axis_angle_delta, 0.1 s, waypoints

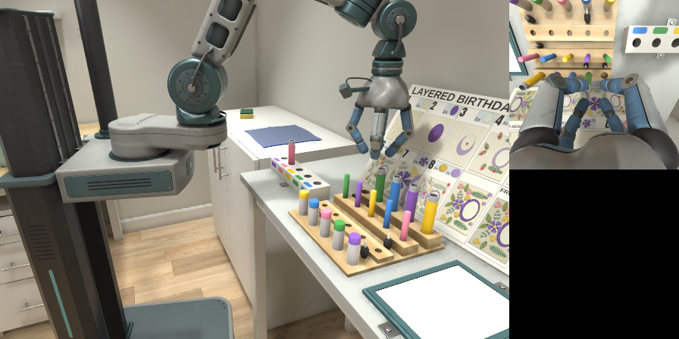R 600 -133 157, 0 0 -100, 51 86 0, 34, tips 0 -27 157, 27 0 157, 0 26 158, -26 0 158. Base. Camera 255 -813 406, 9 92 -38, 99 -11 -3

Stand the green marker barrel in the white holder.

position: 0.9 -1.5 -1.3; rotation: -0.72 -0.68 -0.13 0.3; gripper: 3.4; thumb: 0.0 0.0 0.0; index: 0.0 0.0 0.0; middle: 0.0 0.1 0.0; ring: 0.0 0.0 0.0
base: 0.0 0.0 0.0
